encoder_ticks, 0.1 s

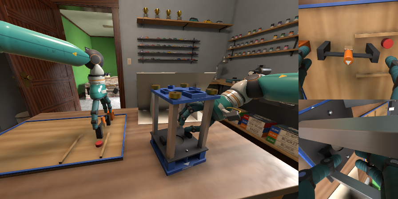R joints 72 33 -56 58 -59 71 97, 528 13 98, -23 78 -58, -17 56 81, 22, tips 0 -20 146, 12 19 146, -12 19 146. L joints 74 72 -70 88 -91 77 -125, 504 360 82, 0 -1 -100, -92 -38 0, 126, tips 0 72 146, 12 -71 146, -12 -71 147. Torso joints 470. Base. Head 19 17. Camera 196 31 285, 90 32 -30, 33 -94 0
2870,2419,1408,2711,1377,2853,3151,22,0,-20,146,12,19,146,-12,19,146,2887,2871,1252,3050,1017,2926,620,126,0,72,146,12,-71,146,-12,-71,147,470,0,0,2048,2269,2244

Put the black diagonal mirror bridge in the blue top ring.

2870,2418,1408,2710,1377,2853,3150,24,0,-22,146,12,19,146,-12,19,146,2870,2858,1246,3039,1003,2905,619,126,0,73,146,12,-71,146,-12,-71,147,469,0,0,2048,2269,2244
